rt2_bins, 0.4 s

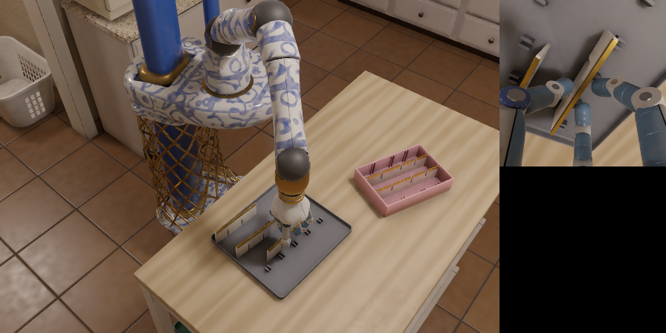R 422 -414 54, 1 0 -100, 93 -36 1, 22, tips 0 -19 146, 16 10 146, -17 10 146. Base. Camera 641 -1093 1085, -29 61 -74, 91 40 -2

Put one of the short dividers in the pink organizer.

0 128 128 128 128 128 128 235 128 133 128 124 125 128 132 125 128 128 128 128
